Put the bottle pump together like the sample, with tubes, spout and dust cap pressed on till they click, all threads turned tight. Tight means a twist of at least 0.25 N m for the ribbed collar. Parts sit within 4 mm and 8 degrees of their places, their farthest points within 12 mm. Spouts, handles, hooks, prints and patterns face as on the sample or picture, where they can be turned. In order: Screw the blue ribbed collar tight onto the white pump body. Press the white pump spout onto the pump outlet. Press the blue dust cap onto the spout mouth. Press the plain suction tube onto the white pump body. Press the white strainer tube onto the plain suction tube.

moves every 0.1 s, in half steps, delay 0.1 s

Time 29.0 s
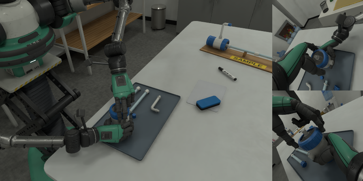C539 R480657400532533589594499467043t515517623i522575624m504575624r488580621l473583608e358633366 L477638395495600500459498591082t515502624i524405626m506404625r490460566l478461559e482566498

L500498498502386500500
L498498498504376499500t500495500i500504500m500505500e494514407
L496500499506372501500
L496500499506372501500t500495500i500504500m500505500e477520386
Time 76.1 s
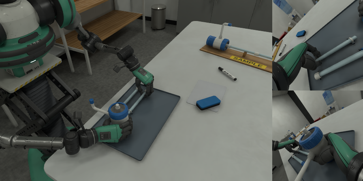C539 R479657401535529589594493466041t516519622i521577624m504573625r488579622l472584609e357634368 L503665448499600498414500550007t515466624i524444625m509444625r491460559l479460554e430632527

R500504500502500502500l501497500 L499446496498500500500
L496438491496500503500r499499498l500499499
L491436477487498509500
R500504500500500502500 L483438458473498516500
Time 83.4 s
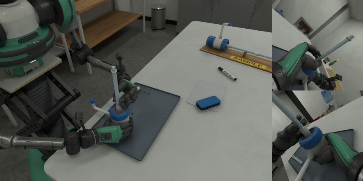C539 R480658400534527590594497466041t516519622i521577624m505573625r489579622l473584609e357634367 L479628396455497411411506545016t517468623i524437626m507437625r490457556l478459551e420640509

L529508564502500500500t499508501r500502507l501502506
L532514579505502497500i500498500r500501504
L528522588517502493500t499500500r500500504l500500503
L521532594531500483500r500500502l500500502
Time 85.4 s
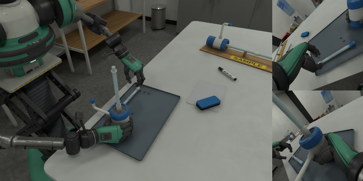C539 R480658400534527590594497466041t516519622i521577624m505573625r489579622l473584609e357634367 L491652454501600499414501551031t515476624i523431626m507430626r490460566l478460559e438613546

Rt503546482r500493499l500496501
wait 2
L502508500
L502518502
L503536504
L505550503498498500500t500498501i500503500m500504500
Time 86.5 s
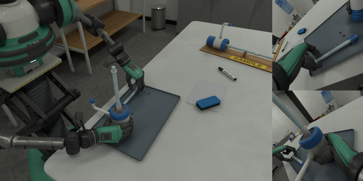C539 R480658400534527590594497465041t516519622i521577624m505573625r489579622l473584609e357634367 L492664455500600498413501550019t515471625i523437626m507437626r490460566l478460559e434616546

L500510500t500494500i500506500m500506500
Lt500494499i500506499m499501499
Lt500493499i500501499
Lt501493498i500504499m499505498
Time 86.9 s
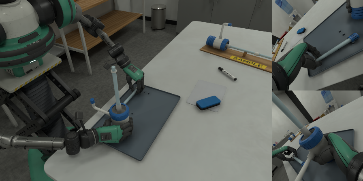C539 R480658400534527590594497466041t516519622i521577624m505573625r489579622l473584609e358634367 L492665455501600498413502550011t515467625i524441626m506440626r490460566l478460559e434616546

Lt502482494i498510497m500512496r500499498l501500498
Lt503472488i497516494m499517493r500500497
Lt504470486i497517493m499517492r500500497l501499497
Rl500497500 Lt504470486i497517493r500500497
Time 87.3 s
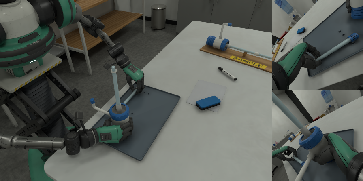C539 R480658400534527590594497466041t516519622i521577624m505573625r489579622l473584609e358634367 L492665455501600498413501550007t515464624i523442626m506442626r490460564l479460557e434616546

Lr500500497l500500498
L500504500r500500497l500500498
hold
L500500500r500500497l500499498
L500496500
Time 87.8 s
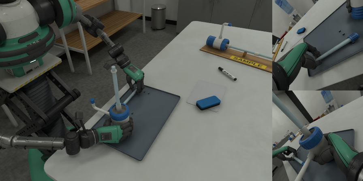C539 R480658400534527590594497466041t516519622i521577624m505573625r489579622l473584609e358634367 L492665455501600498413502550007t515464624i524442626m508442625r490460560l479460554e434616546

L500480500
L500458500t503477491i498514495m497512494r500499498l500499498
L501440496498500502500t502479492i498513495m497512495
L500432488495500503500
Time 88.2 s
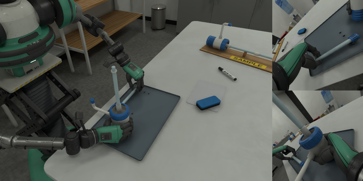C539 R480658400534527590594497466041t516519622i521577624m505573625r489579622l473584609e357634367 L492660455501600498413501550007t515464624i524442626m507442626r490459557l478458552e436614546

L499424476487500507500m499511495r499498499
L494418462478500513500t503477491
L494410450467498519500
L495404444458498525500t504476490m499512494
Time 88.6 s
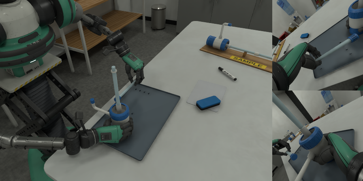C539 R480658400534527590594497466041t516519622i521577624m505573625r489579622l473584609e358634367 L491644449494599487413502550007t515465624i524443626m506442626r490457556l478458551e440614544

L494400440453498528500i497514495
L494400438448500527500t504474489i497515494m499513493
L493402436448500527500t504471487i496516493m499514493
L494402438449498529500t504469486i496517493m498515493
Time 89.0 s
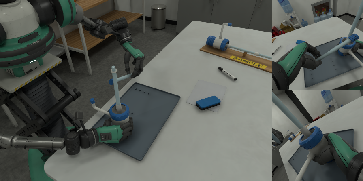C539 R480658400534527590594497466041t516519622i521577624m505573625r489579622l473584609e358634367 L489626437479589460413502548007t515465624i524443626m507443626r490457556l478458551e442618539

L494402438451498528500
L491404436450498526500
L491406435450498526500t505469486
L491406435449498529500
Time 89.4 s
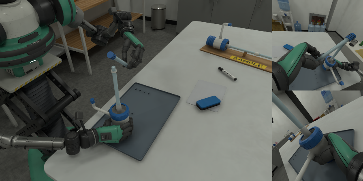C539 R480658401534527590594497466041t516519622i521577624m505573625r489579622l473584609e357634367 L487603422464561430412502547007t514465624i523443626m504444626r490457556l478458551e445625525

L491406436449498529500
Rt504546482m500491497r499493499l500496501 L491408436450498526500
L490418439452498526500
L489432443456498523500
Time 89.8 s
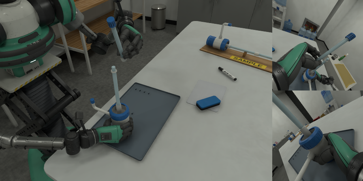C539 R480658401534527590594497466041t516519622i521577624m505573625r488579622l473584609e357634367 L485585410456530415411501546007t514465624i523443626m504444626r490457556l478458551e446629513

L489458453465498519500
L488486460476500513500
L487510466487500507500
L486520470
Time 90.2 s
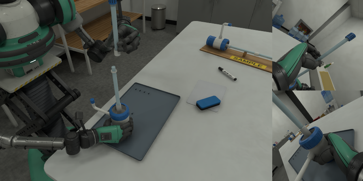C539 R480658400534527590594497466041t516519622i521577624m505573625r488579622l473583609e358634367 L482575400454502411411500546007t514465624i523443626m504444626r490457556l478458551e443633501

Rr500493499l500497500 L489520478
L493512487
L499506494
L500502498
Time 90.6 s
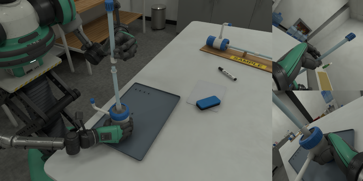C539 R480658400534527590594497466041t516519622i521577624m505573625r488579622l473584609e357634367 L480578395454500411411500546007t514465624i523443626m504444626r490457556l478458551e439635499

Lt504469486i497518492
hold
hold
hold
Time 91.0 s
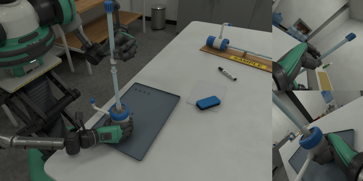C539 R480658400534527590594497466041t516519622i521577624m505573625r488579622l473584609e357634367 L480578395455500411411500545007t514465624i523443626m504444626r490457556l478458551e439635499

L500500500496500499500
L498502498493500497500
L496504499491500494500
L494504499490500492500
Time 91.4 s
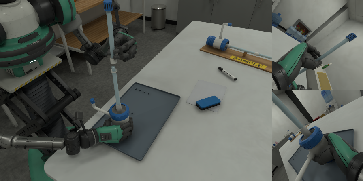C539 R480658400534527590594497466041t516519622i521577624m505573625r488579622l473584609e357634367 L480578395454498411411502545007t514465624i523443626m504444626r490457556l478458551e438636499

L496506499491500496500
L498510500
L500514500498500500500
L502516500
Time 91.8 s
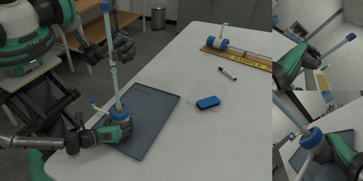C539 R480658400534527590594497466041t516519622i521577624m505573625r488579622l473584609e358634368 L479579395454495411411508545007t514465624i523443626m504444626r490457556l478458551e436637500

L502516500
Rr501493499l499496501 L500516500
L500516500t503469486
L500516500
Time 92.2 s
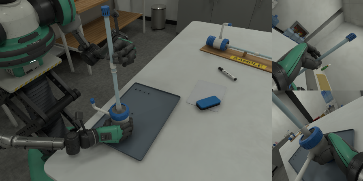C539 R480658400534527590594497466041t516519622i521577624m505573625r489579622l472583609e357634367 L479583395454495411411508545007t514465624i523443626m504444626r490457556l478458551e434637502

L502512500
L500508500
hold
Rt503546482l500497500
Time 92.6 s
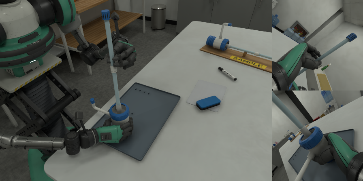C539 R480658400534527590594497466041t516519622i521577624m505573625r489579622l472583609e357634367 L479585395454495411411508545007t514465624i523443626m504444626r490457556l478458551e433638502

hold
Li497519491
hold
Rl500496501 L502504500500500498500t506457475i493525486m501520488
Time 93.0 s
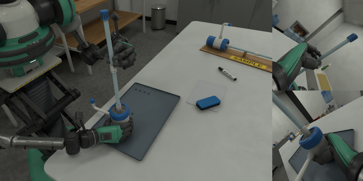C539 R480658401534527590594497466041t516519622i521577624m505573625r489579622l473584609e358634367 L479585395454495411411508545007t513466625i527445625m504444626r490457556l478458551e433638503

L500508500498498492500t509449467i489527484m500522486
L498514500498498488500t510448466
L498524500497500486500t509450467
L500532498500500488500m498521487
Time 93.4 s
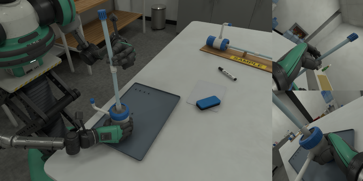C539 R480658401534528590594497466041t516519622i521577624m505573625r489579622l473584609e358634367 L478585395455496411411514544006t515465624i524444625m507444625r490457556l478458551e432638503

L500540498502500489500t508451467i494526486m497524484
L500542498503500493500
Rl500497500 L502544498505500497500
hold
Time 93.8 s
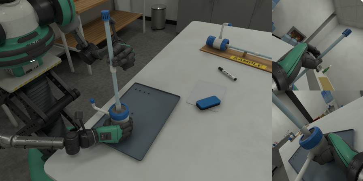C539 R480658401534528590594496465041t516519622i521577624m505574625r489579622l473584609e358634368 L477587395455496411412522543005t521460623i525438627m508441626r490457556l478458551e431638505

hold
L505534495t502457469i493532484
Ri499473494l500496501 L507526494507502507500
L507514496506502511500
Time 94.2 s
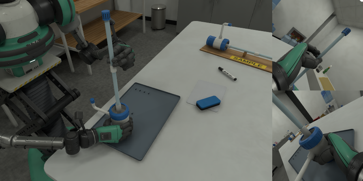C539 R480658401534528590594497465041t516519622i521577624m505574625r489579622l473584609e358634368 L477587395456496411412522543005t521459623i525438627m509441626r490457556l478458551e431638505

L507500496507502513500
L506492499504502511500
L504490499502502508500
L502490502
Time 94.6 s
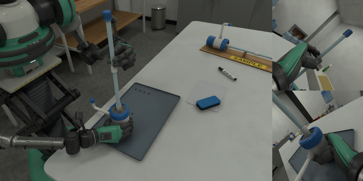C539 R480658401534528590594497465041t516519622i520577623m505573625r489579622l473583609e357634367 L478586395455496411412515544005t518460623i524440626m507442626r490457556l478458551e432638504

hold
L500492500
L500492500
Lt507455468i494529485
